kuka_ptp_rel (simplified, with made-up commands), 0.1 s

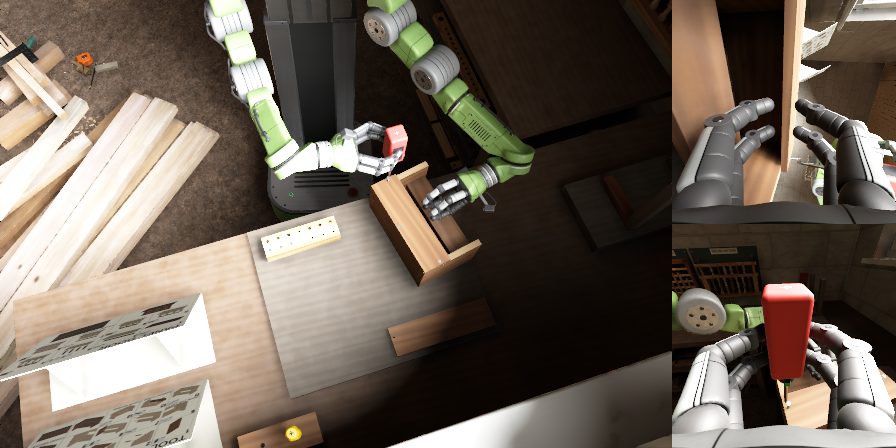R joints -20 -2 57 58 111 -103 56, 455 199 1138, -19 97 -16, 98 19 -1, 35, tips 18 -23 145, 18 28 147, -18 28 146, -18 -23 144. L joints 43 8 51 21 120 -130 123, 542 310 962, 43 -87 -24, 11 -21 97, 23, tips 18 19 147, 18 -19 146, -18 -19 147, -18 19 146. Torso joints 750. Base. Camera 1091 74 2208, -38 -1 -92, 2 100 -2

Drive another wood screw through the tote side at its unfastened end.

R: PTP_REL {A1 -0.06, A2 0.07, A3 0.07, A4 -0.01, A5 -0.05, A6 0.05, A7 0.12}
R: GRIP(19.6)
